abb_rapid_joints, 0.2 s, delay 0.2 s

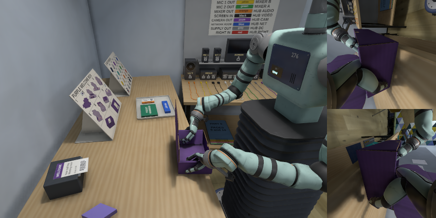R joints 9 20 -30 105 41 -50 -53, 446 -82 29, 69 -6 -73, 10 99 2, 40, tips 13 11 104, 18 67 105, 3 60 105. L joints 8 12 -15 100 57 -64 -80, 464 113 20, 70 2 -71, 5 99 9, 3, tips 9 -30 103, 16 -46 104, 2 -47 103. Torso joints 297. Base. Camera 601 625 590, -8 -87 -48, -100 10 -2
T_ROB_R: MoveAbsJ [9.2,20.4,-29.9,105.0,41.3,-50.5,-52.8], vmax, fine, tool0;
T_ROB_R: g_MoveTo 39.9;
T_ROB_R: Set_thumb [12.7,11.2,104.0];
T_ROB_R: Set_index [17.7,67.1,105.1];
T_ROB_R: Set_middle [3.2,60.2,105.2];
T_ROB_L: MoveAbsJ [8.1,12.1,-15.5,100.0,56.9,-64.2,-79.7], vmax, fine, tool0;
T_ROB_L: g_MoveTo 3.4;
T_ROB_L: Set_thumb [9.1,-30.4,103.2];
T_ROB_L: Set_index [16.3,-46.3,103.6];
T_ROB_L: Set_middle [2.4,-46.7,103.5];
Set_torso [297.0];
Set_base [0.0,0.0,0.0];

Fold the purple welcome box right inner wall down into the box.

T_ROB_R: MoveAbsJ [9.1,20.9,-29.7,105.4,40.8,-50.9,-52.9], vmax, fine, tool0;
T_ROB_R: g_MoveTo 25.2;
T_ROB_R: Set_thumb [12.7,22.0,103.0];
T_ROB_R: Set_index [17.7,60.2,105.2];
T_ROB_R: Set_middle [3.2,57.5,104.1];
T_ROB_L: MoveAbsJ [7.9,12.2,-15.6,98.8,57.1,-62.6,-81.7], vmax, fine, tool0;
T_ROB_L: g_MoveTo 0.0;
T_ROB_L: Set_thumb [16.5,-60.4,87.2];
T_ROB_L: Set_index [16.7,-29.1,94.9];
T_ROB_L: Set_middle [3.5,-38.7,99.7];
Set_base [0.0,-0.1,0.0];
